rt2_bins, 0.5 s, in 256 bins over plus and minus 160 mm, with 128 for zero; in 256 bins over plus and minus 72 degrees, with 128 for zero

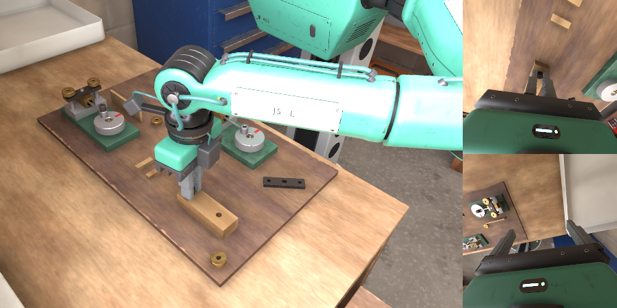R 573 -367 285, 0 0 -100, 0 -100 0, 110. L 589 186 54, 0 0 -100, -96 -27 0, 12. Camera 849 528 518, -53 -52 -67, -73 68 5

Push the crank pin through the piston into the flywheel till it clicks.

0 128 128 128 128 128 128 0 128 128 145 128 128 128 255
